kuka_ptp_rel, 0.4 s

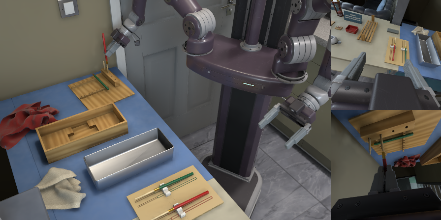R joints 106 55 2 107 -90 -47 21, 95 -651 156, 65 -39 -66, 51 86 -1, 8. L joints 42 1 45 130 -70 -61 5, 381 230 277, 79 -39 -47, -44 -90 2, 94. Torso joints 801. Base. Camera 1156 295 971, -66 -38 -65, -50 86 0

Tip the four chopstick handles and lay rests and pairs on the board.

R: PTP_REL {A1 0.00, A2 0.94, A3 0.25, A4 -0.71, A5 0.45, A6 0.00, A7 -0.66}
R: GRIP(0.0)
